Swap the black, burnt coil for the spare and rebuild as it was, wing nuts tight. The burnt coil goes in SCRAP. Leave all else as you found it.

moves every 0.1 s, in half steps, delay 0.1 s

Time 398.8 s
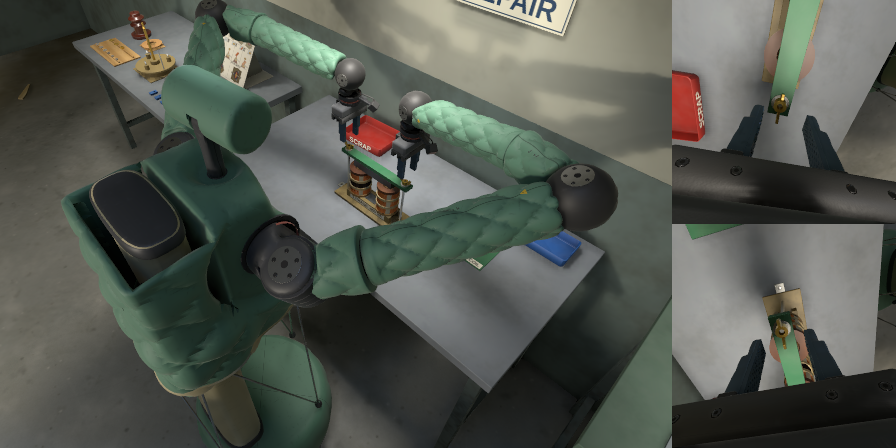C547 R551712497500600500426500432046e602631385 L510712542500600500427500432046e401641605

R498496498
L500498498
hold
R500502500 L500502500500502500500
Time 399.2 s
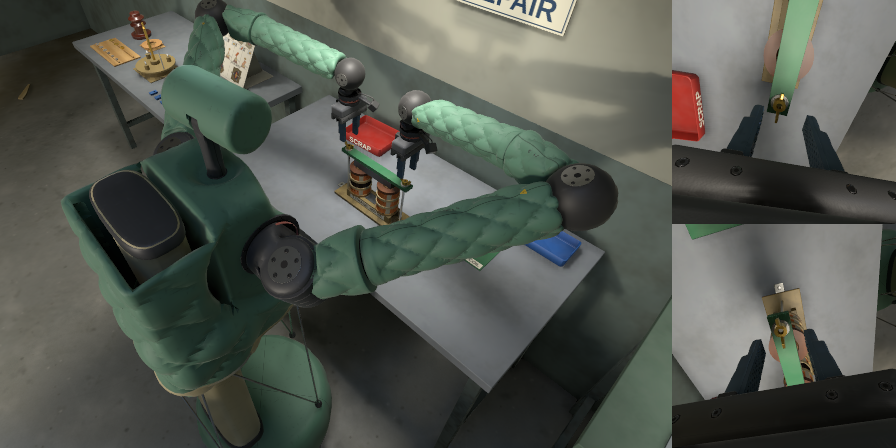C547 R551712497500600500426500432046e602631385 L509712542500600500427500432046e401641605

R501514504 L499512506500504500500
R501528506500502502500 L500528510500504500500
R499546506 L499546508
R500550502e509524521 L500550502500502500500
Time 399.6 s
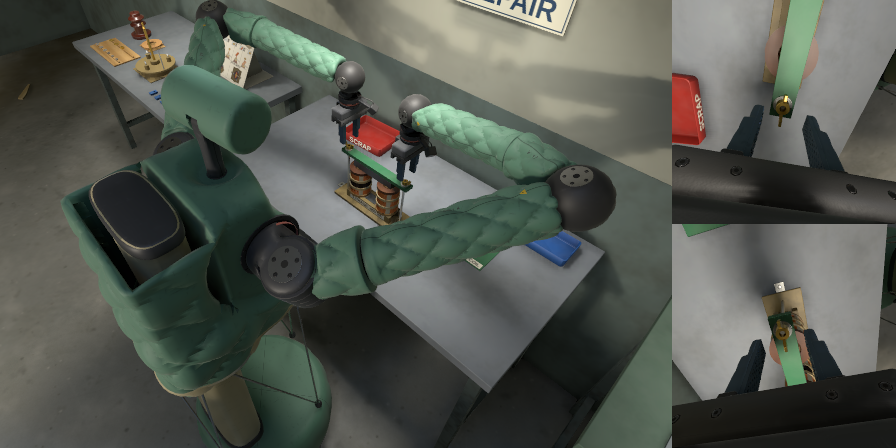C547 R551716498499600500426499433046e603633386 L510717543500600500425500434046e401644605

R500536498 L500536498
R497516496 L497518496
R497504496 L497504496
hold
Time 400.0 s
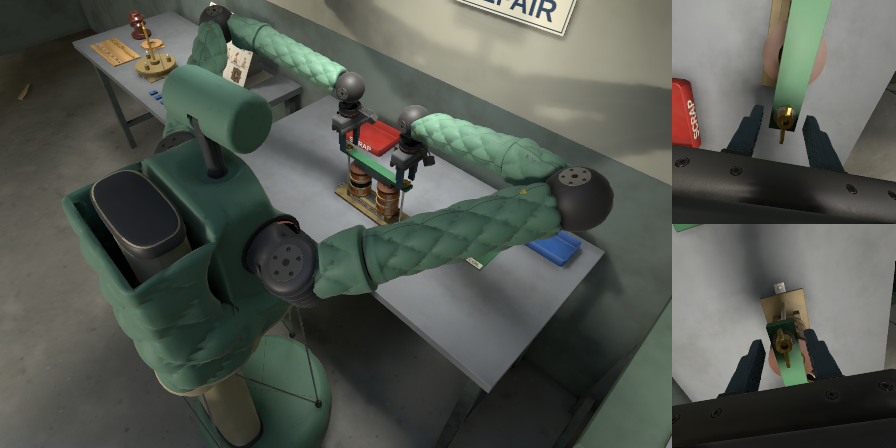C547 R551724499499600500426499433046e604636389 L510724544500600500425500434046e402648607

hold
R500498498502500500460 L500498498500500500460
R500498498502500500460 L500498498500500500460
R500498498500500500460 L500496498500500500460
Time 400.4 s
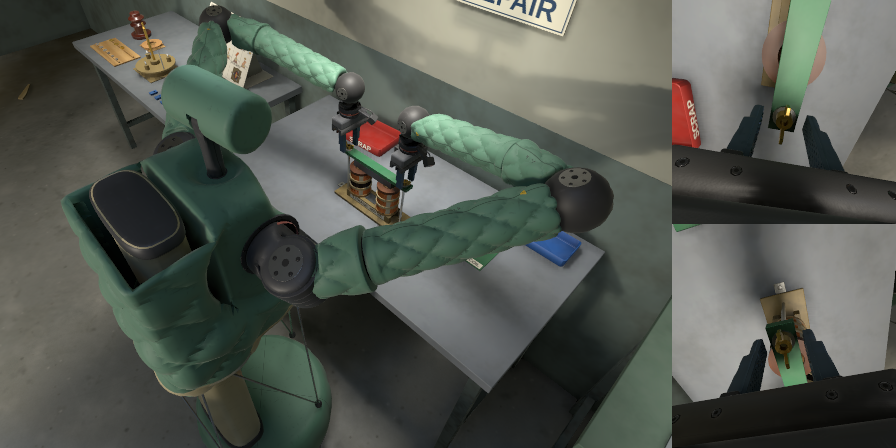C547 R551724498500600501426500433031e604636388 L510724544500600500425500434040e402648607

R498496498500500500480 L498496498500500500471
hold
hold
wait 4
R498496498500456500500 L500496498502454500500e508494499
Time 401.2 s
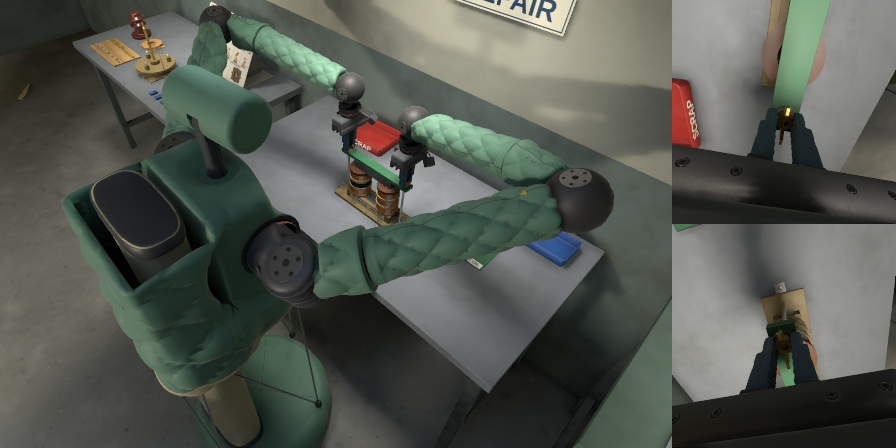C547 R551724499500600501426500433017e604636388 L510724544500600500425499434017e402648607

R498496498500410500500 L500496498502410500500e508486497
R498496498500392500500 L500496498500392500500e507484495
R497496496500392500500 L500496498500394500500
R497496496500390500500e509528507 L500496498500392500500e509486495
